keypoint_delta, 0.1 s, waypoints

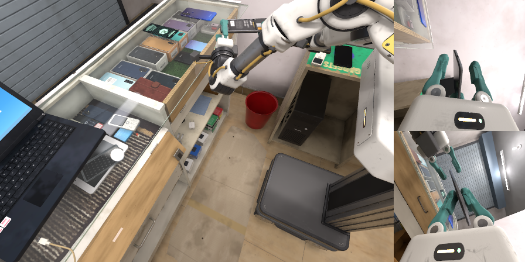R 189 343 597, -97 -24 4, 24 -97 -1, 6. L 55 339 594, 4 -21 98, 24 -95 -21, 40. Camera 1368, -6 84 54, 100 7 0

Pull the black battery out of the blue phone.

R500500499501495502498506503 L502510534500501499499501499
